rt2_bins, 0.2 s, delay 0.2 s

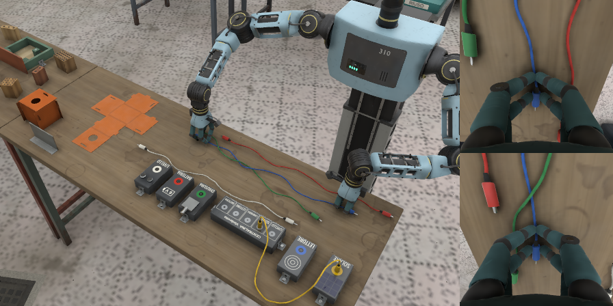R 405 -486 16, 1 3 -100, 100 -3 1, 0, tips 19 -8 132, 19 6 133, -19 12 130, -19 -14 131. L 398 112 15, 0 -4 -100, -100 0 0, 0, tips 19 5 131, 19 -8 132, -19 -12 130, -19 12 130. Base. Camera 1349 308 1194, -57 -40 -72, -57 82 0

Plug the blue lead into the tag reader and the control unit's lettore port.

0 128 128 139 128 128 128 255 128 128 128 128 128 128 128 128 128 128 128 128 129 128 139 128 128 128 255 128 128 128 128 128 128 128 128 128 128 128 128 128 128 128
